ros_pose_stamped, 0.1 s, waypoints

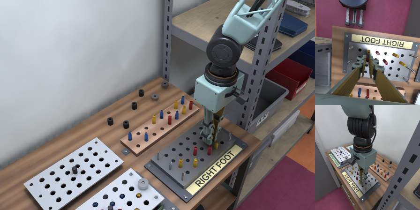R 647 417 910, 0 0 -100, -20 98 0, 10. Base. Camera 153 949 1688, 61 -41 -68, -54 -84 1
pose: {position: {x: 0.6473, y: 0.4169, z: 0.9098}, orientation: {x: -0.098, y: 0.995, z: 0.000, w: 0.001}}
gripper: {position: 0.0103}
base: {forward: 0.0000, left: 0.0000, turn_left: 0.000}

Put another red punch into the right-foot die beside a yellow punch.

pose: {position: {x: 0.6473, y: 0.4170, z: 0.9107}, orientation: {x: -0.098, y: 0.995, z: 0.000, w: -0.001}}
gripper: {position: 0.0196}
base: {forward: 0.0004, left: 0.0003, turn_left: 0.000}
